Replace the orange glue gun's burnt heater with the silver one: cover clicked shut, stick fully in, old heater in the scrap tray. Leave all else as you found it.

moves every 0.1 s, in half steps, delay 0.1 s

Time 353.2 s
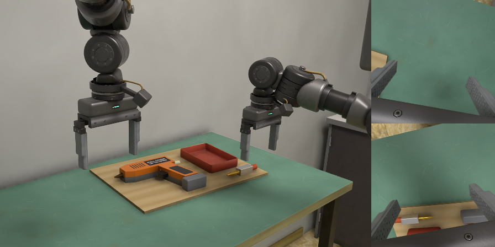C518 R553606520500600500428500431110e617569480 L464587456500600500427500431110e465492401

hold
B503500495
B511500482
R500500502 L500500504 B521499465
R500504508 B530499449
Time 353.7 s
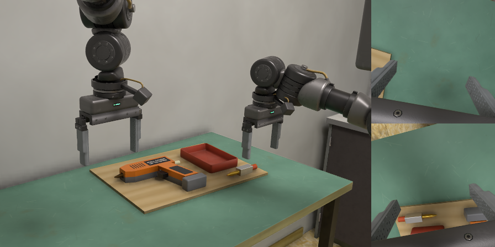C518 R555605523500600501425500434110e617569481 L464586462500600501425500434110e464492406

L500504514 B537498439
B541498433
B540498435
B535498441
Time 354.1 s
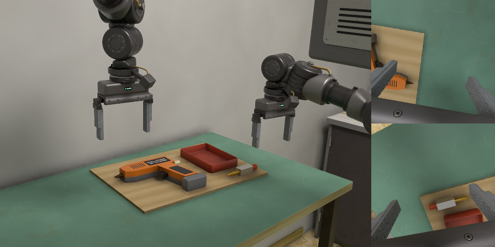C518 R567606546500600500414500448110e621569491 L467587503500600500414500448110e457492443

B529498451
B520499466
L500498494 B510499485
R496496494 L496498492
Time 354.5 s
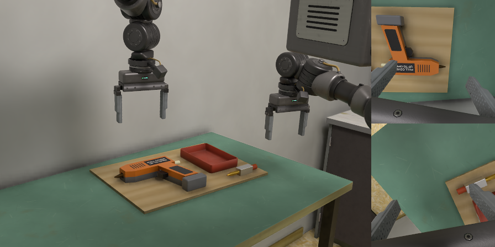C518 R579607559500600499408500460110e626569499 L475587529500600499408500460110e457492476

R496496492
hold
hold
hold
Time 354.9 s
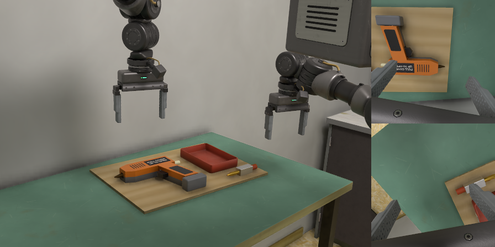C518 R579606558500600500408500460110e626569499 L474587527500600500408500460110e456492477

hold
hold
hold
B500500500
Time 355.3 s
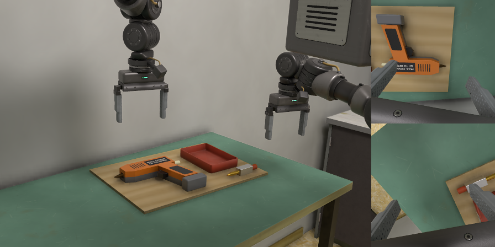C518 R579606559500600500408500460110e626569499 L474587528500600500408500460110e456492477

R496496500
R482484505504496502500
R458462509510492504500
R432434508518488509500
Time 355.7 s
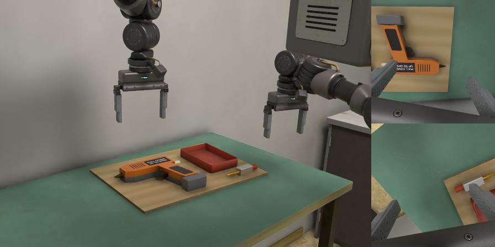C518 R577604559499600502409500458110e625568499 L474587528500600500408500460110e456492477

R408406505524484511500
R388378503532480513500
R368352498540468515500
R350328497551444518500
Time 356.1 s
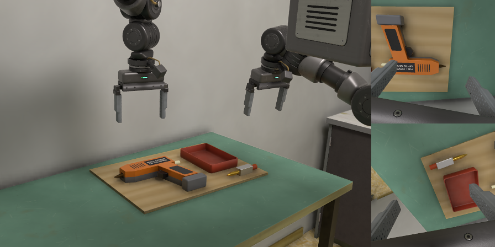C518 R554580560489597522416503445110e616563506 L474587528500600500408500460110e456492477

R338310495570414512500
R331298481586390503500
R327290453602376493500
R324290419614368486500
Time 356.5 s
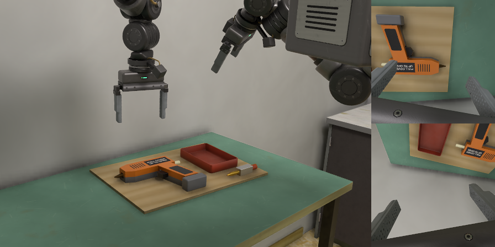C518 R526547558464579549457533416110e606554514 L474587528500600500408500460110e456492477

R334306381627364478500
R351336343635366472500e454400561
R374374308645368464500e458392561
R400428297647374461500e460386551
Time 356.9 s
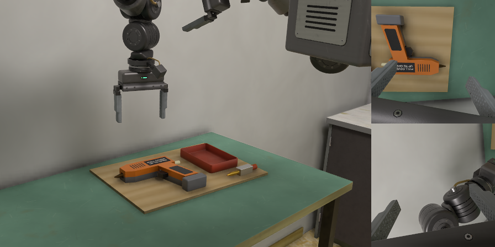C518 R492509528420537547535593486110e592530529 L474587528500600500408500460110e456492477

R425494322633384458500e469390545
R448552376605400457500e483400541
R468586431579414456500e497412542
R489600470563424456500e501418534
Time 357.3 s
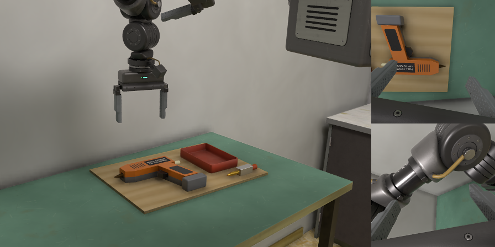C518 R480514500409539513534556575110e587510537 L474587528500600500408500460110e456492477

R508602494555432456500e503420530
R524596513549438457500e503422524
R535586529543444457500e505424522
R543574541535450459500e504424516
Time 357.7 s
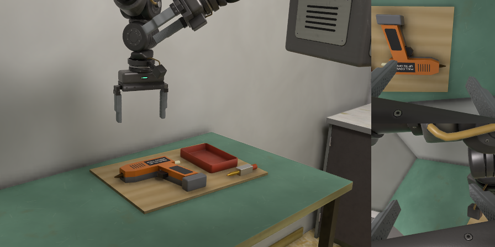C518 R482531501420560495510522597110e588498541 L474587528500600500408500460110e456492477

R549560550529458461500e504430512
R550546554523466465500e504440508
R548532552517472471500e506448508
R547522547513476474500e506452506
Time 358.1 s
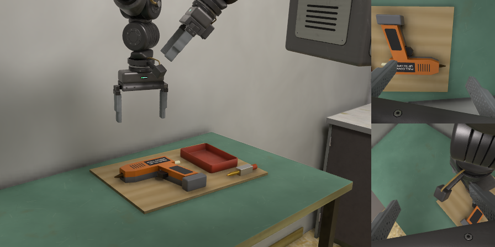C518 R491542510440579489486503599110e589485543 L474587528500600500408500460110e456491477

R539514539509482478500e506460504
R529508531506488484500e504470502
R521504521504492488500
R512500512
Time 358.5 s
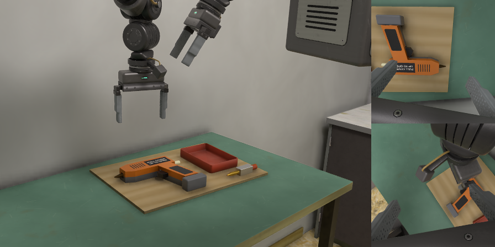C518 R498545518452587487475500597110e590477544 L474587528500600500408500460110e456492477

hold
hold
R500500498500498500460 L502484508500514500466
R500500496500498500460 L501466518500532500500
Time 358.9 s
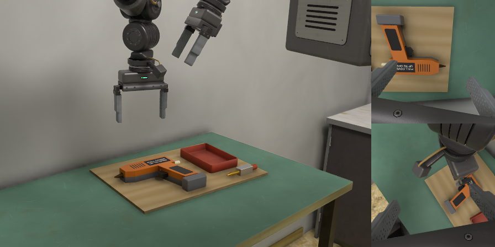C518 R499545519454588487474500597110e590476544 L474587528500600500408500460110e456492477

R502500498500500500460 L501434534500562500500
R502500500500500500460 L503408546500588500500e521426531
R502500500500500500460 L502388556500606500500e533396537
R502498500500500500460 L504380560500612500500e545390539
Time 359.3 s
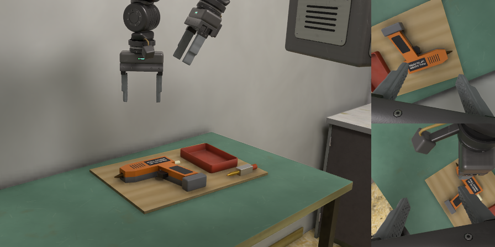C518 R499545518454588487473500596071e590476544 L474573535500600500400500505076e459483480

R502498500500500502460 L502380560500612500500e551400538
R500500498500500500460 L502392554500604500500e553418534
R500500498500500500461 L501418542500580502500
L501446528500554502500
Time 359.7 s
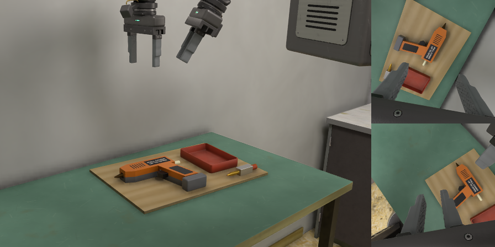C518 R499545518454588487473500596017e590476544 L475551547501600500429500570076e468463488

L500474512500526500500
hold
L498500500500502500500
R500500500
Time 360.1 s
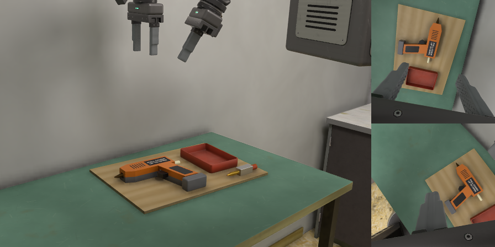C518 R499545518454588487473500596000e590476544 L475546549500600500442500581076e472458490

hold
hold
R500502500 L502502500
R500508500e500506500 L502508500e500506498
R500516500e500516500 L500516500e500516498
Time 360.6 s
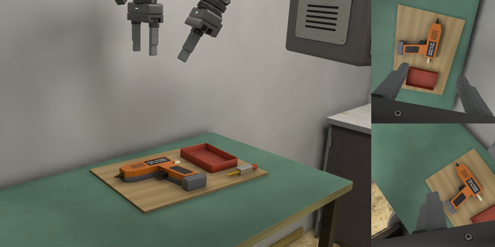C518 R499545518454588487473500596000e590476544 L475546549500600500442500582076e472458490

R500526500e500526500 L500526500e500526498
R500534500e500534500 L500534500e498534498
R500544500e500542500 L500544500e498542500
R500552500e500548500 L500552500e498548500
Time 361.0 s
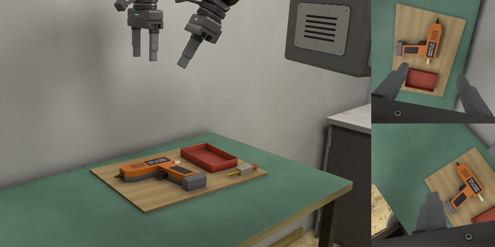C518 R499551518454588487473500596000e590483544 L475552549500600500442500582076e472465490

R500552500e500548500 L500552500e498548500
R500542500e500542500 L500544500e500542500
R500536500e500538500 L500538500e500538498
R502540500e500542500 L502538498e500542498
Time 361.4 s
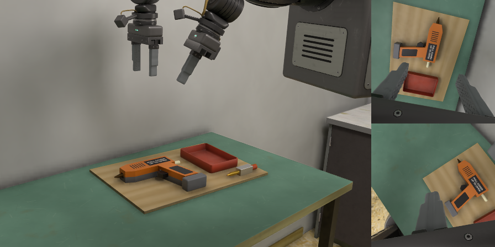C518 R499560518454588487473500596000e590491544 L474561549500600500442500582076e472474490

R502548498e500548500 L502546498e498548498
R502544500e500546500 L500544500e498546500
R500540500e500540500 L500540500e500540500
R500540500e500540500 L500540500e500540500
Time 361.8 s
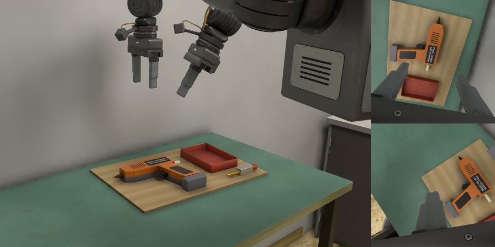C518 R499569518454588487473500596000e590500544 L475570549500600500442500582076e472483490

R500542500e500542500 L500542500e500542500
R500538498e500540500 L500540500e500540500
R500538500e500538500 L500538500e500538500
R500536500e500536500 L500536500e500536498
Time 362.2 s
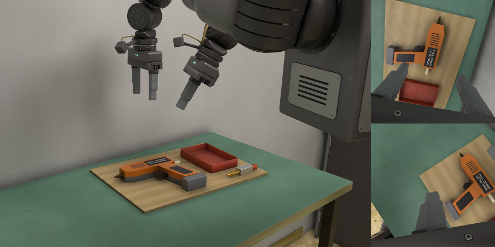C518 R499576518454588487473500596000e590506544 L475577549500600500442500582076e472489490

R502542500e500542500 L502542500e500542500
R500538500e500540500 L502538500e500540498
R500544500e500544500 L502544500e500544500
R500542500e500542500 L500542500e500542498
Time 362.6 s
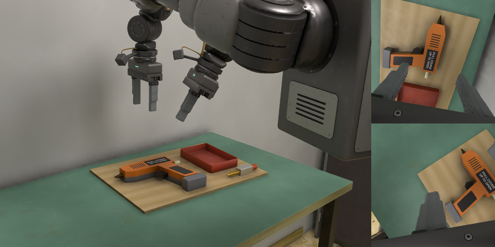C518 R499585518454588487473500596000e590516544 L475586549500600500442500582076e472499490

R502546498e500546500 L500546500e498548498
R500544500e500544500 L500542500e498544498
R500542500e500542500 L500542500e500542500
R500540500e500542500 L500542500e500540500
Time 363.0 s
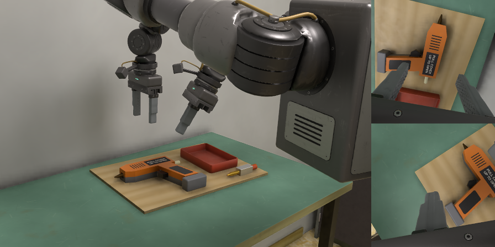C518 R499593518454588487473500596000e590523544 L475594549500600500442500582076e472506490

R502540498e500540500 L500540500e500540498
R502542500e500542500 L500542500e498542498
R500540500e500540500 L500538500e500540498
R500542500e500544500 L500542498e500542498
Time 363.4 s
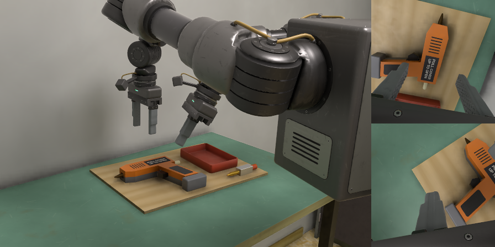C518 R499601518454588487473500596000e590531544 L475602549500600500442500582076e472514490

R500546500e500546500 L500546500e500546498
R500548500e500550500 L502548500e500550500
R500544500e500546500 L500544500e500546500
R500538500e500540500 L500538500e500540498
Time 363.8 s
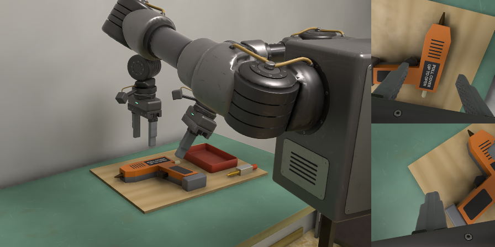C518 R499610518454588487473500596000e590540544 L475611549500600500442500582076e472523490

R502528500e500532500 L500528500e500532498
R502518500e500520500 L502518500e500520498
Re500510500 Le500508498
R500502498
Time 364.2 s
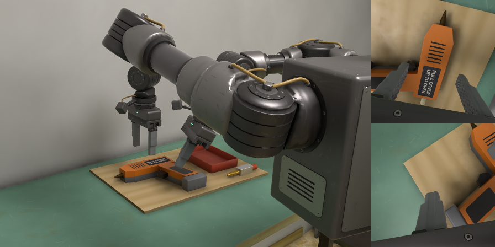C518 R499616518454588487473500596000e590546544 L475617549500600500442500582076e472529490

hold
hold
hold
L498514498
L498530498
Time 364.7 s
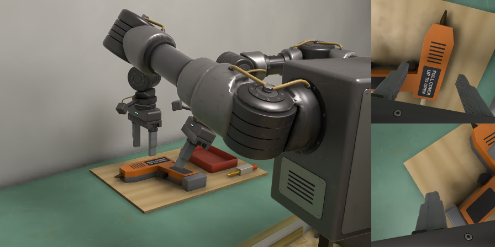C518 R499616518454588487473500596000e590547544 L475617549500600500442500582076e472529490

L498550498
L498558500
L498554500
L498542500502500500460
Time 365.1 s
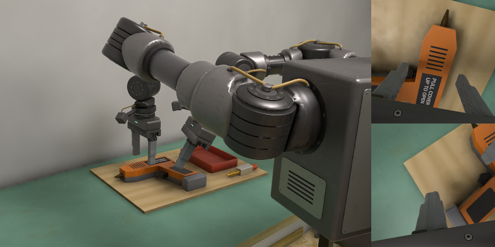C518 R499616518454588487473500596000e590547544 L474625549500600500442500582076e472535491

L500524500502500500460
L500510500500500500460
L502502500500500500460
L502500500500500500460
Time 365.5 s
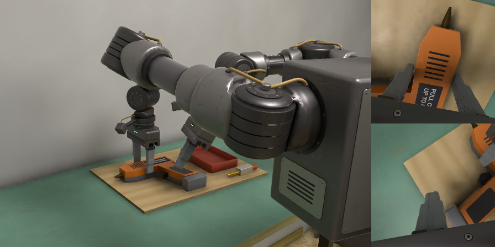C518 R499616518454588487473500596000e590547544 L474631549500600500442500582054e471538491

L502500500500500500490
L500500500500500500490
L500500500500500500490
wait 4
L490500486
R500504500 L479500471
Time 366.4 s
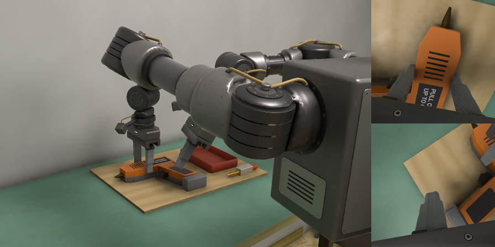C518 R499616518454588487473500596000e590547544 L474631549500600500442500582054e470538491

R500518500 L469500461
R498534500 L471500461
R500544500 L481500475
R500544502500502500500 L492500490
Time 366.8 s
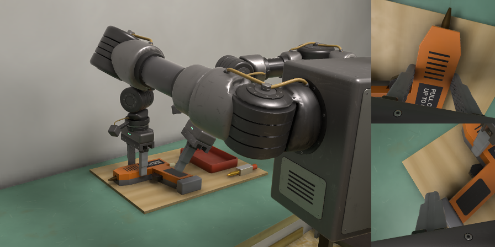C518 R499619518454588487473500596000e590549544 L469631543500600501442500581054e465538486

R502538502
R500530500
R500518500
hold
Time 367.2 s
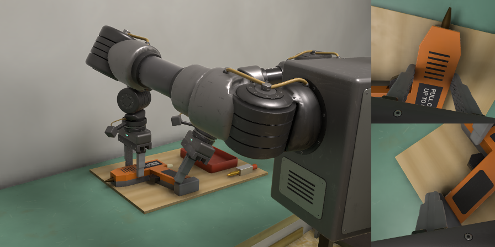C518 R499627518454588487474500597000e589554544 L468631542500600500442500582054e464538484

hold
hold
R500516500
R500520500 L500500500
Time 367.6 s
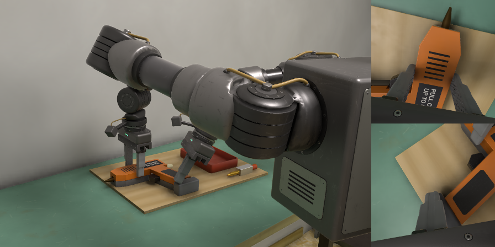C518 R499627518453587487474500597000e589554544 L468631542500600500442500581054e464537485

R500524500 L500496498496500498500
R500528500 L502492498492500494500
R500530502 L502490498488500492500
L502488498488500492500
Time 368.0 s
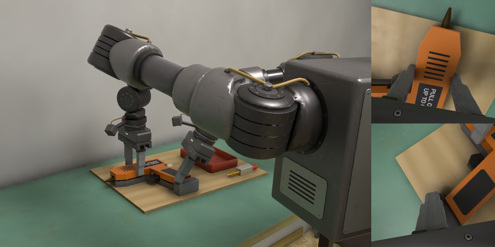C518 R499627518452587487474500597000e590554544 L468630541501600499442502581054e465537485

R500530502 L500484500
L500484502
L496488504498502498500
hold
